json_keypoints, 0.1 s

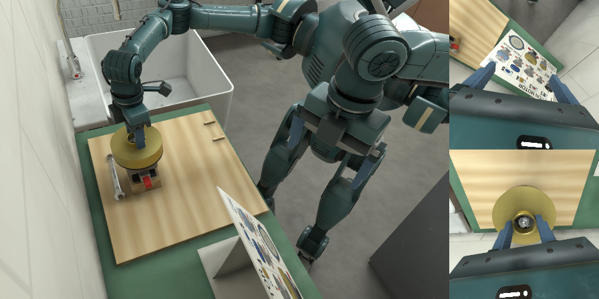R 546 -296 202, 0 0 -100, 25 97 0, 46. L 468 135 413, 0 0 -100, 0 100 0, 110. Base. Camera 866 233 839, -52 -40 -75, -66 74 6
{"right": {"points": [545.6, -295.8, 322.4, 537.3, -327.9, 202.4, 553.8, -263.6, 202.4]}, "left": {"points": [468.0, 134.9, 533.3, 468.2, 199.8, 413.2, 468.4, 69.8, 413.4]}, "base": [0.0, 0.0, 0.000]}

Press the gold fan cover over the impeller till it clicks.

{"right": {"points": [547.1, -296.3, 313.6, 539.3, -323.7, 193.6, 553.2, -269.0, 193.6]}, "left": {"points": [470.4, 134.1, 532.7, 470.4, 199.0, 412.6, 470.6, 69.0, 412.7]}}
